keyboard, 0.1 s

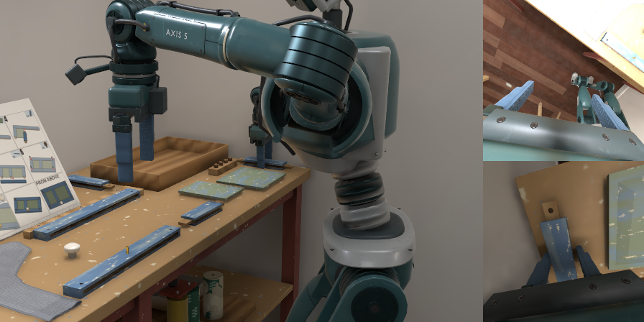R 78 565 2104, 4 99 9, -41 10 -91, 48. L -153 279 1025, 0 100 0, 12 0 99, 110. Base. Camera 583, 0 26 97, 100 -1 0

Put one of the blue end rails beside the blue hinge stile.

R> a1 s3 k2 j1
